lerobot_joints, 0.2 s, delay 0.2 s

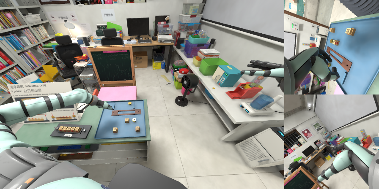R joints 34 56 0 129 63 -69 135, 510 -205 470, 51 85 -16, 86 -52 -3, 81, tips 13 -10 103, 18 89 104, 3 90 105. L joints 4 86 -23 106 116 -44 -73, 403 413 109, 38 19 -91, -19 97 12, 11, tips 14 -22 90, 15 -55 91, 5 -37 62. Torso joints 289. Base. Camera 113 30 641, 66 26 -70, 35 -94 -3
{"right_j1.pos": 34.3, "right_j2.pos": 55.9, "right_j3.pos": -0.2, "right_j4.pos": 129.3, "right_j5.pos": 62.8, "right_j6.pos": -69.0, "right_j7.pos": 134.9, "right_grip.pos": 100, "right_thumb_x.pos": 12.6, "right_thumb_y.pos": -10.3, "right_thumb_z.pos": 103.3, "right_index_x.pos": 17.8, "right_index_y.pos": 89.0, "right_index_z.pos": 104.3, "right_middle_x.pos": 3.4, "right_middle_y.pos": 89.6, "right_middle_z.pos": 105.3, "left_j1.pos": 4.4, "left_j2.pos": 85.9, "left_j3.pos": -22.8, "left_j4.pos": 105.8, "left_j5.pos": 116.3, "left_j6.pos": -43.9, "left_j7.pos": -73.0, "left_grip.pos": 13, "left_thumb_x.pos": 14.1, "left_thumb_y.pos": -22.5, "left_thumb_z.pos": 90.2, "left_index_x.pos": 14.6, "left_index_y.pos": -54.9, "left_index_z.pos": 91.1, "left_middle_x.pos": 5.4, "left_middle_y.pos": -36.6, "left_middle_z.pos": 61.7, "t1.pos": 289.5, "forward.pos": 0.0, "left.pos": 0.0, "turn_left.pos": 0.0}

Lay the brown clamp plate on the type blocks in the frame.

{"right_j1.pos": 34.5, "right_j2.pos": 55.9, "right_j3.pos": -0.2, "right_j4.pos": 129.4, "right_j5.pos": 62.8, "right_j6.pos": -69.2, "right_j7.pos": 135.0, "right_grip.pos": 100, "right_thumb_x.pos": 12.6, "right_thumb_y.pos": -10.3, "right_thumb_z.pos": 103.3, "right_index_x.pos": 17.8, "right_index_y.pos": 89.0, "right_index_z.pos": 104.3, "right_middle_x.pos": 3.4, "right_middle_y.pos": 89.6, "right_middle_z.pos": 105.3, "left_j1.pos": -1.0, "left_j2.pos": 77.9, "left_j3.pos": -18.3, "left_j4.pos": 113.6, "left_j5.pos": 72.5, "left_j6.pos": -28.8, "left_j7.pos": -11.6, "left_grip.pos": 12, "left_thumb_x.pos": 13.9, "left_thumb_y.pos": -22.8, "left_thumb_z.pos": 90.1, "left_index_x.pos": 14.5, "left_index_y.pos": -55.2, "left_index_z.pos": 91.4, "left_middle_x.pos": 5.4, "left_middle_y.pos": -36.6, "left_middle_z.pos": 61.9, "t1.pos": 289.1, "forward.pos": 0.0, "left.pos": 0.0, "turn_left.pos": 0.0}
